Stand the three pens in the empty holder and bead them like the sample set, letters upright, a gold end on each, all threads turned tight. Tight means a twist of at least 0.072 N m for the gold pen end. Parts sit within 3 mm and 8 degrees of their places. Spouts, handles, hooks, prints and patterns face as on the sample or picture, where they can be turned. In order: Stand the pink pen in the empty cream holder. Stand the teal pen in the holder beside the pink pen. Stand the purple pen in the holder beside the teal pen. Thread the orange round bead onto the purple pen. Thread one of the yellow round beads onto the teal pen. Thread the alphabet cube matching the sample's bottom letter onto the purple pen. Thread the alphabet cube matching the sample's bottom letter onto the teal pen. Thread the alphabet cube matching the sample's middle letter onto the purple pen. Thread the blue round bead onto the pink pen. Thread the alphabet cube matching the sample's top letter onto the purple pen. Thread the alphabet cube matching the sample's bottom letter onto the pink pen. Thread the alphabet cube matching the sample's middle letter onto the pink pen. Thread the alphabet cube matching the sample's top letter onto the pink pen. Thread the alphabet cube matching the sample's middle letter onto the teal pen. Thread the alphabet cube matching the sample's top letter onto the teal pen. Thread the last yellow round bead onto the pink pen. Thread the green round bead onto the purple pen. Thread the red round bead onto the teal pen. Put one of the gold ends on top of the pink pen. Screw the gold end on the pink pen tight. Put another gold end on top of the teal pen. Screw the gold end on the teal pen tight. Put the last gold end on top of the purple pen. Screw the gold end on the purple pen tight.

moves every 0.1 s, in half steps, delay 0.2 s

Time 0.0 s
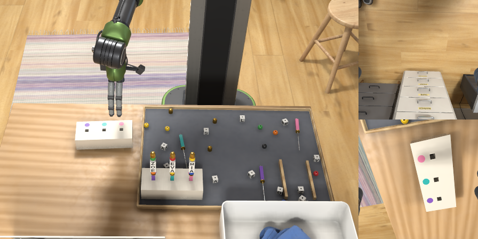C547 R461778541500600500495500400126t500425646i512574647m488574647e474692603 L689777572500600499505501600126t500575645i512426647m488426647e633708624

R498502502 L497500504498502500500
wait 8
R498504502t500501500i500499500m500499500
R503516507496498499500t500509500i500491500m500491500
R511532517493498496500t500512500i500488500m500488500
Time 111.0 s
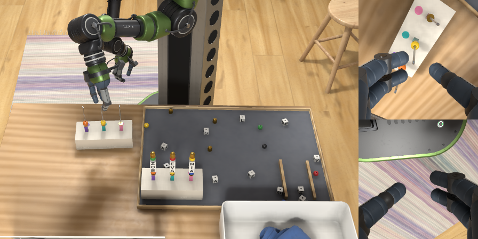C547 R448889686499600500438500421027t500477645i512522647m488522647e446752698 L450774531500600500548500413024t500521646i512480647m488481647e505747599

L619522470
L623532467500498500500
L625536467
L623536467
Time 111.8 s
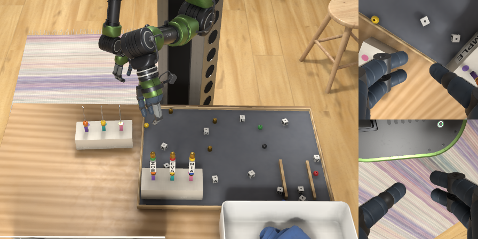C547 R448888686499600500438500421027t500477645i512522647m488522647e446752698 L489779519500600501549501413025t500522646i512480647m488480647e521751605

L622536466
L623536467
L623536469
L623534469498498500500
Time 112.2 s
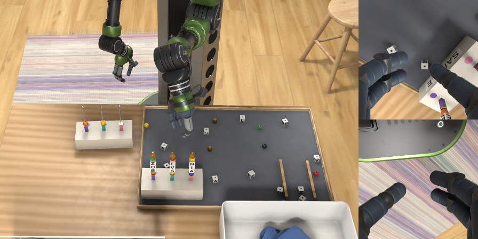C547 R448888686499600500438500421027t500477645i512522647m488522647e446752698 L512785513499600501549501413025t500522646i512480647m488480647e526752608

L621534468
L622534466
L622536466
L622536466
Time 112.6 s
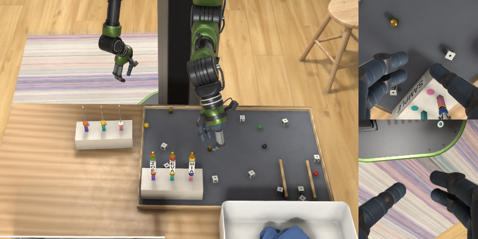C547 R448888686499600500438500421027t500477645i512522647m488522647e446752698 L534792506499600501550501413025t500522646i512480647m488480647e529752607

L619534470
L610532472
L580534480
L548534487
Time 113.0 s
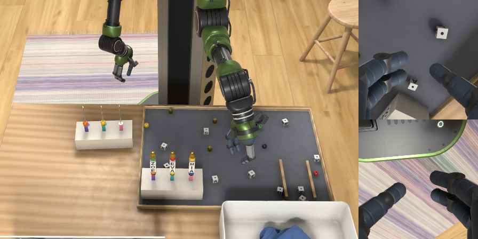C547 R448888686499600500438500421027t500477645i512522647m488522647e446752698 L556798500499600501550501413025t500522646i512480647m488480647e532751600

L519524498
hold
L500502502
hold
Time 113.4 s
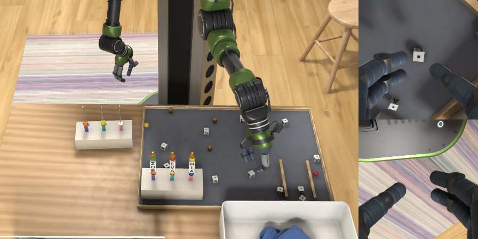C547 R448888686499600500438500421027t500477645i512522647m488522647e446752698 L564803497499600500550501413025t500522646i512480647m488480647e535749596

hold
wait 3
L499500504
hold
hold
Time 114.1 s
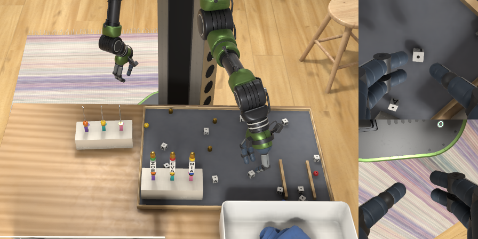C547 R448888686499600500438500421027t500477645i512522647m488522647e446752698 L564803497500600500550500413025t500522646i512480647m488480647e535749596

hold
L498512500500498500500
L498526500
L498542500500498498500
L500548500
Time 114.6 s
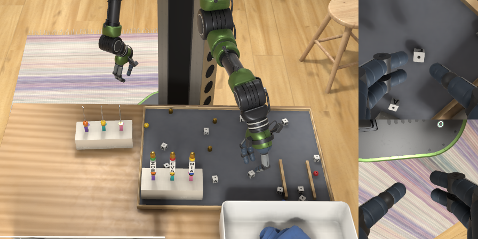C547 R448888686499600500438500421027t500477645i512522647m488522647e446752698 L564804497500600500550500414025t500522646i512480647m488480647e535749596

L500546502
L500536502
L500520502
L500508502
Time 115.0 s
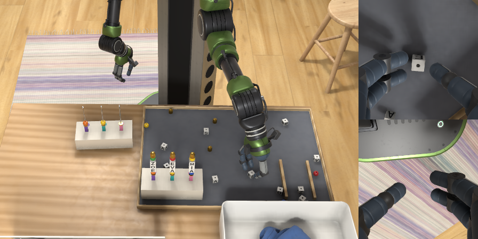C547 R448888686499600500438500421027t500477645i512522647m488522647e446752698 L564811497500600501551500414025t500522646i512480647m488480647e535749595

hold
Lt500495500i500505500m500504500
Lt500494500i500506500m500505500
Lt500494500i500506500m500505500
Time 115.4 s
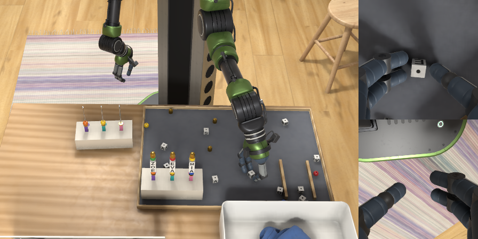C547 R448888686499600500438500421027t500477645i512522647m488522647e446752698 L564814497501600500551500414025t500522646i512480647m488480647e535749595

Lt500494500i500506500m500505500
Lt500494500i500506500m500505500
Lt500499499i500502499m500505500
Lt500496498i500504498m500502499
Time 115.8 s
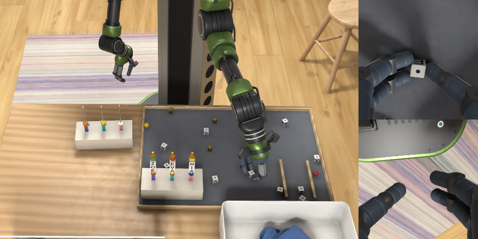C547 R448888686499600500438500421027t500477645i512522647m488522647e446752698 L564814497501600500551500414013t500515646i512486648m488485647e535749595

Lt500493497i500506497m500504498
Lt500489496i500508497m500506497
hold
Li500508497
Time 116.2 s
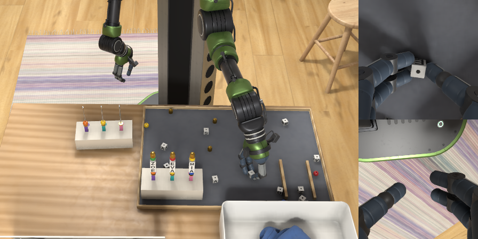C547 R448888686499600500438500421027t500477645i512522647m488522647e446752698 L564814497501600500551500414011t500515646i512487647m488486647e535749595

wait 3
L500484502
L498466502
L489436504
L474416509500504500500
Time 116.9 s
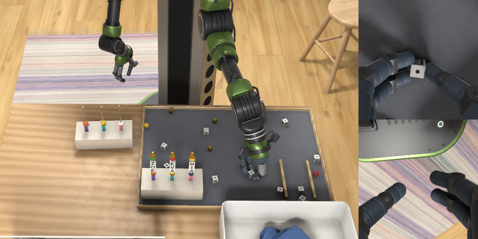C547 R448888686499600500438500421027t500477645i512522647m488522647e446752698 L564813497501600500551500414010t500514646i512487647m488486647e535749595

L446414515500506500500
L416426521500506500500
L396448527500506500500
L386462529500506502500
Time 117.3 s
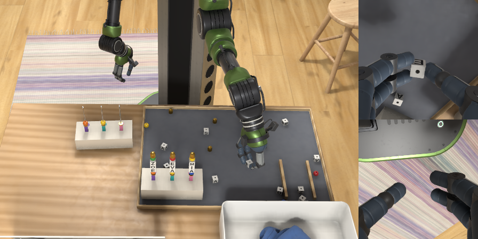C547 R448888686499600500438500421027t500477645i512522647m488522647e446752698 L559800498501600500549500413010t500514646i512487647m488486647e534750598

L381472530502506502500
L379474530502506502500
L379474530502508500500
L381474530500508500500
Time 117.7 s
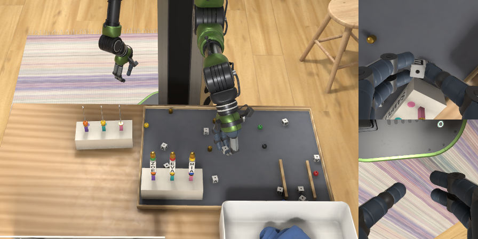C547 R448888686499600500438500421027t500477645i512522647m488522647e446752698 L539792503501600500546499411010t500514646i512487647m488486647e530751604

L381474530500506502500
L381474530500506502500
L381474530500506502500
L381474530500506500500
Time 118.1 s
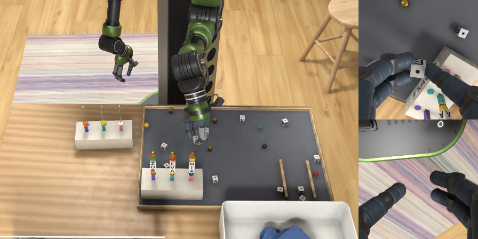C547 R448888686499600500438500421027t500477645i512522647m488522647e446752698 L518787508501600500542499409010t500514646i512487647m488486647e527752607

L381474530502506500500
L381474530502508502500
L381474530502508502500
L381476530500506502500
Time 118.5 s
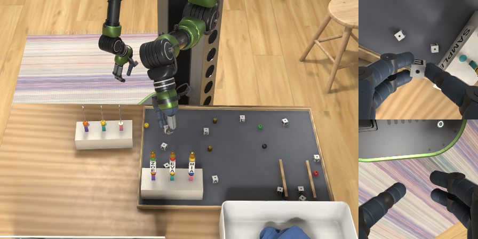C547 R448888686499600500438500421027t500477645i512522647m488522647e446752698 L496782514501600500539499408010t500514646i512487647m488486647e523751606

L379474530500506500500
L381474530500506500500
L381474530502508502500
L382474528502506502500
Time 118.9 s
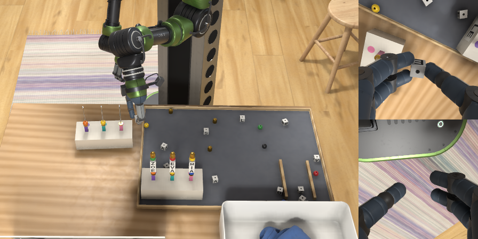C547 R448888686499600500438500421027t500477645i512522647m488522647e446752698 L474777519501600500535499406010t500514646i512487647m488486647e516750602

L382474528500506502500
L382474528500506500500
L386478529500508500500
L396484527
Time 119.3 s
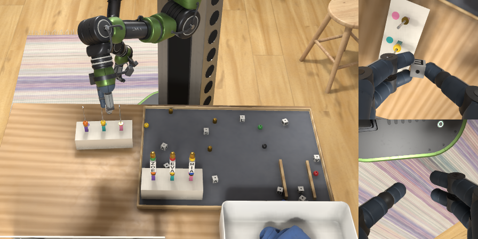C547 R448888686499600500438500421027t500477645i512522647m488522647e446752698 L452772525500600500531500405010t500514646i512487647m488486647e506747597

L426504519500504502500
L459522512500504502500
L485524505
hold
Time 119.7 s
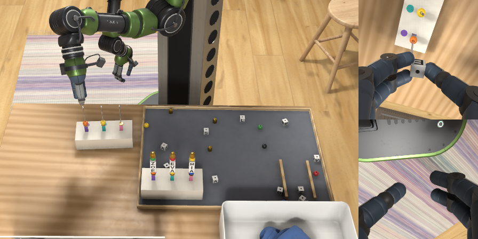C547 R448889686499600500438500421027t500477645i512522647m488522647e446752698 L433769529501600500527499404010t500514646i512487647m488486647e494742594

hold
hold
hold
hold
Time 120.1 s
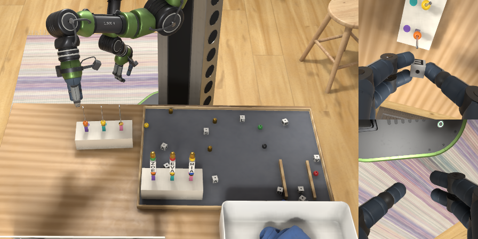C547 R448888686499600500438500421027t500477645i512522647m488522647e446752698 L431772530500600500526499403010t500514646i512487647m488486647e494742595

hold
L504500501
hold
L504502501
Lt500491497m500507497
hold
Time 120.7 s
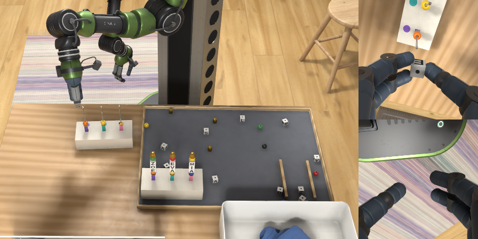C547 R448889686499600500438500421027t500477645i512522647m488522647e446752698 L431772530500600500526500403010t500514646i512487647m488486647e494742595

hold
hold
L505504503502500498500
L507506504
L509510504503500496500
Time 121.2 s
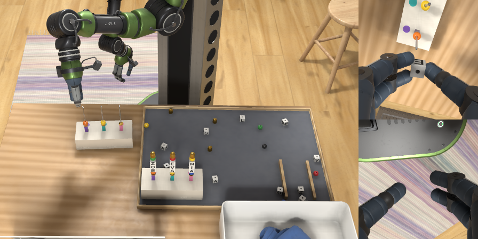C547 R448889686499600500438500421027t500477645i512522647m488522647e446752698 L431772530500600500526500403010t500514646i512487647m488487646e494742595

L509510506503500496500
L509510506503502495500
L509510506503502495500
L509512506503502495500
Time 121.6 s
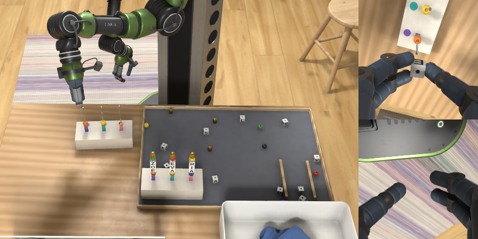C547 R448889686499600500438500421027t500477645i512522647m488522647e446752698 L432774530502600501526501403010t500514646i512487647m488487646e495742595

L507512504503500496500
L505512503502500498500
L504512503
L502510502
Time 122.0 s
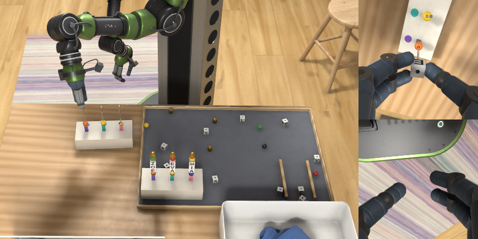C547 R448889686499600500438500421027t500477645i512522647m488522647e446752698 L434776531505600503525502403010t500514646i512487647m488487646e495742595

L502510500
L502510500
L502510500
hold
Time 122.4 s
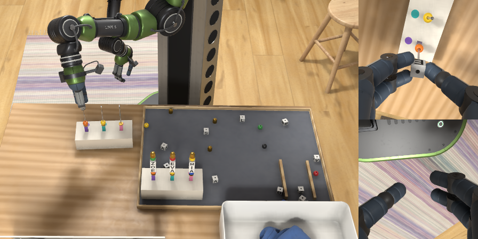C547 R448889686499600500438500421027t500477645i512522647m488522647e446752698 L434777531506600504525502403010t500514646i512487647m488487646e495743595

hold
hold
L502516502
L502532500
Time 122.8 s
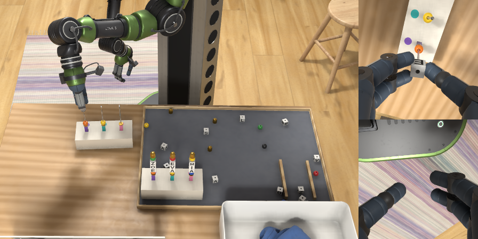C547 R448889686499600500438500421027t500477645i512522647m488522647e446752698 L434778531506600504525502403010t500514646i512487647m488487646e495743595

L502548502
L502556500
L502556502
L502550500
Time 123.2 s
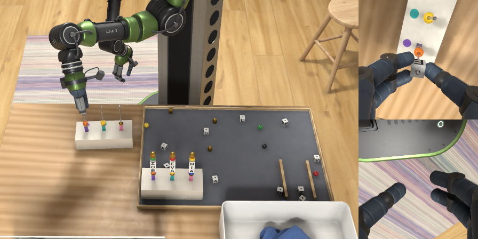C547 R448889686499600500438500421027t500477645i512522647m488522647e446752698 L434784531506600504525502403010t500514646i512487647m488487646e496743596

L502538502
L502528500t500493497i500506498m500505498
L502518500t500498499i500502499m500502499
Lt500501500i500499500m500499500
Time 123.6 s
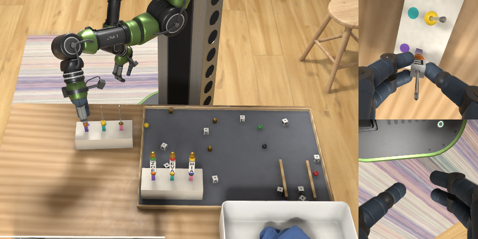C547 R448889686499600500438500421027t500477645i512522647m488522647e446752698 L434793531506600504525502403010t500514646i512487647m488487646e497744596

Lt500502500i500498500m500498500
Lt500503500i500497500m500497500
Lt500504500i500496500m500496500
Lt500506500i500494500m500494500
